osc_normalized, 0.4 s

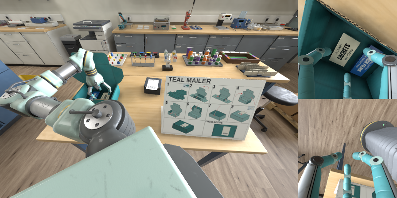R 451 -246 160, 2 -1 -100, -70 71 -2, 30, tips 0 -23 147, 20 12 147, -20 12 147. L 28 660 59, 0 0 -100, -88 -48 0, 87, tips 0 51 147, 44 -26 147, -45 -26 147. Base. Head 60 46. Camera 62 72 511, 34 60 -72, 87 -50 0

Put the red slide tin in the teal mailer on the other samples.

[0.000, 0.000, 0.000, 0.000, 0.000, 0.000, 0.58, 0.000, 0.000, 0.000, 0.000, 0.000, 0.000, 0.000, 0.000, 0.000, 0.294, -0.279, 0.204, 0.003, 0.000, -0.345, -0.01, 0.000, -0.031, 0.000, -0.022, 0.017, 0.000, 0.023, 0.011, 0.000, 0.000, 0.000, 0.000, 0.000, 0.000]
